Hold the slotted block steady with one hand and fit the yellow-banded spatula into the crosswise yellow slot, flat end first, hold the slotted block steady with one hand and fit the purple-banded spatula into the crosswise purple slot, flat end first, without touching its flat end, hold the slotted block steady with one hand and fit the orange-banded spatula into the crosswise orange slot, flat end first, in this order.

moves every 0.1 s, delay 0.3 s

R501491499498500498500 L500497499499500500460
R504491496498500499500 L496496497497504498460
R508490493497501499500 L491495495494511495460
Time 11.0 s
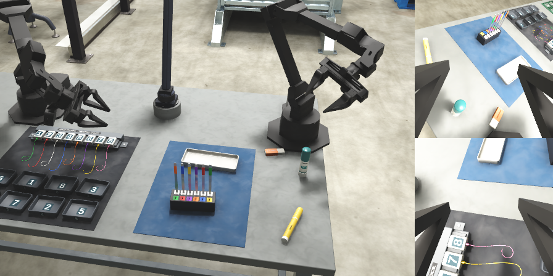C536 R429658493579560513505514401066 L570642483426558467444472578066

R515489487497502500500 L481494493490522490464
R522488482496502501500 L473492490485532486500
R527489478496502501500 L467492488482539483500
R529490476495502501500 L464492486481543483500
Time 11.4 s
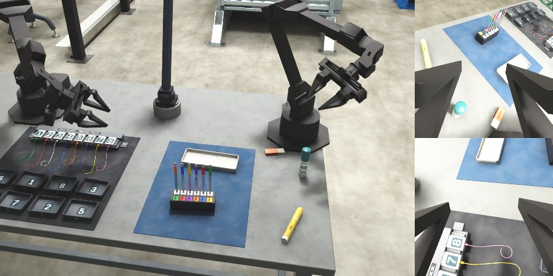C536 R430658491579561512504514401066 L568642482425560472450477583034

R529491475495503501500 L463492486480545484500
R529492475495503501500 L464493485480545486500
R528494476495503501500 L464494485480546487500
R528496476494503500500 L464495484480546488500
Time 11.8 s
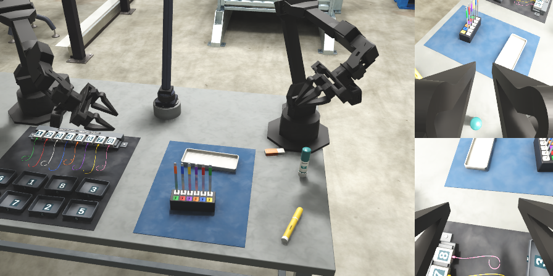C536 R438658485577563508501512401066 L557641479429570494491499600016

R528498476494503500500 L464496484480546490500
R527499475494503500500 L465496484480547491500
R527500476495503500500 L466497483481547492500
R527502476495503499500 L465497483482547493500
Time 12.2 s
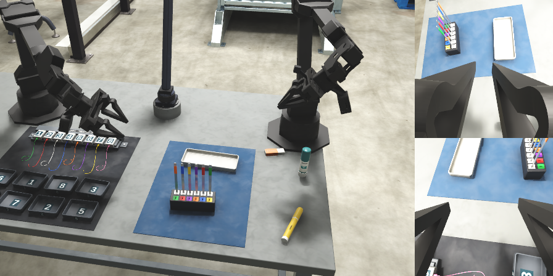C536 R445660478576565503497508400066 L545641475441579513542517589016

R528503477495503499500 L465499483483548494500
R529503477495503499500 L464500483484548495500
R528504478495503499500 L465501483484549496500
R528504479494502498500 L465502484485549496500
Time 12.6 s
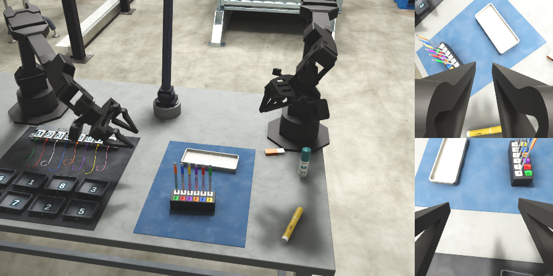C536 R452664470575566498493505400066 L535642470458587524582526551016

R526506479494503498500 L465502484486549497500
R526506479 L464503484486548497500
R526507480495503498500 L464504484487549497500
R526507480495503497500 L463504484488549497500
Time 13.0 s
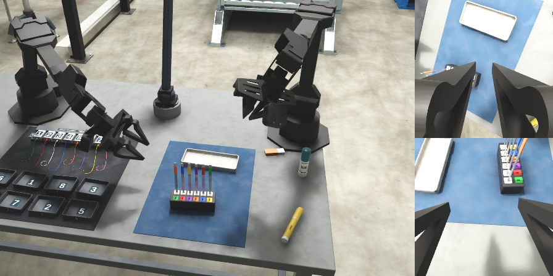C536 R460669464574567494490502400066 L524644465477593529597525495016

R526507481495503497500 L463505484488549497500
R526507481495502497500 L462506484489549497500
R525508482495502497500 L462507484490549497500
R525508482495502497500 L463507483490549497500
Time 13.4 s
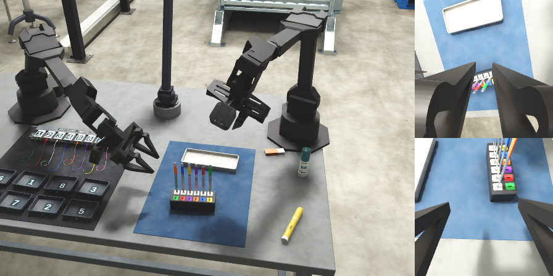C536 R466676458574566490487499401066 L513648460496597525580518442016

R522506484495502497500 L463508483491549497500
R518501488495502497500 L463508483491549497500
R514495491 L467507485492543497500
L474504488493533498500
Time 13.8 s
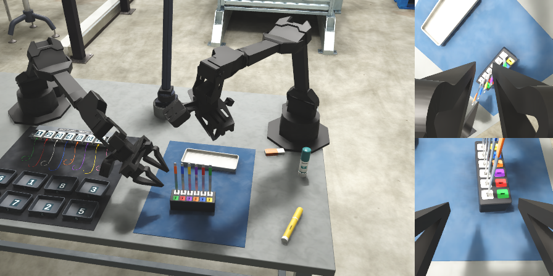C536 R472684452574566486485497401066 L502652455511598514536509407016

L483499492495520499500
R506484498 L491496494496510501500
L495493496
hold
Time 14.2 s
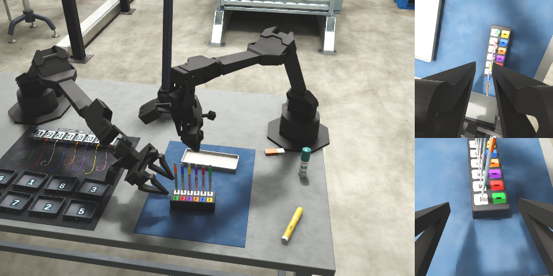C536 R474686450574565484484495401066 L493657452519598503496504400016

hold
R503486497500500496500 L497495499497501501500
R499490493502499495500 L496500500497501500500
R498496490505499493500 L493504501496501499500
R497501486506500493500 L492508502496501498500
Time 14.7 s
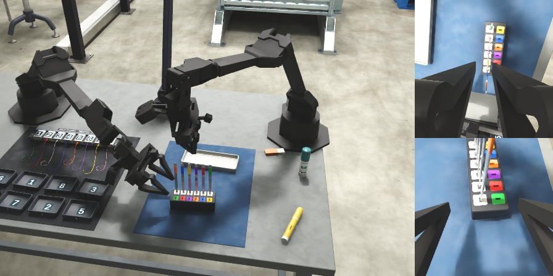C536 R475686450574565484484495401066 L493657451519598501493503400016

R501503486504501493500 L491509501495501498500
R510503490 L491509500495501498500
R516500495499500497500 L493508500
R517495498 L495507500
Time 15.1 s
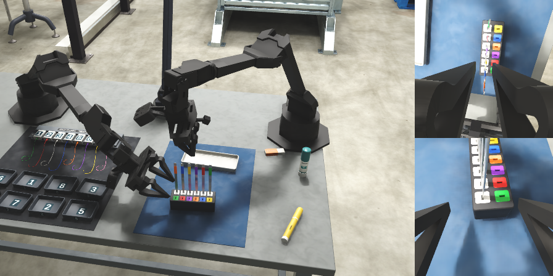C536 R474690449577563490485503401066 L491659451521598498493500400016

R515490501498499498500 L497503500498500500500
R512487501
hold
hold
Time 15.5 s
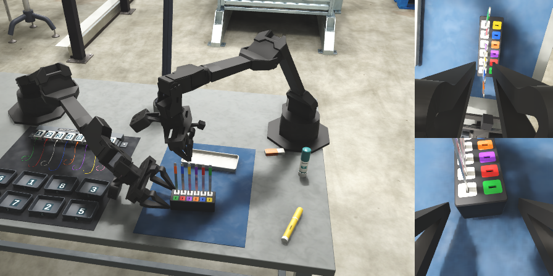C536 R477695447578562491484506402066 L489663450523597495492497400016

R505484499498500497497
R505484499498500497497
hold
R504484499498499498497
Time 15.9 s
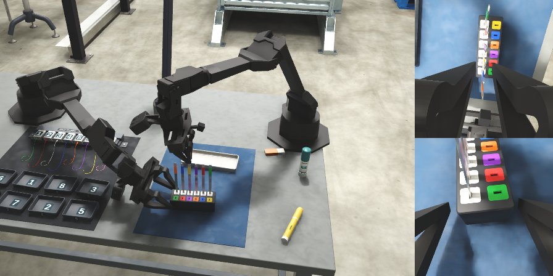C536 R478696448578562491484505401066 L490664450524597495492497400016

hold
R504484499498500498497
hold
R504484498498500498497
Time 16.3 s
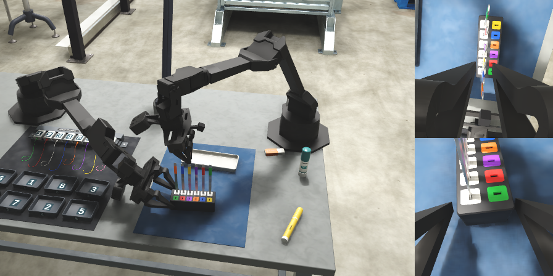C536 R478695448578562491484506401060 L490664450524597495492497400016

R504484499498500498500
R504484499498500498497
hold
R505484498498500497497
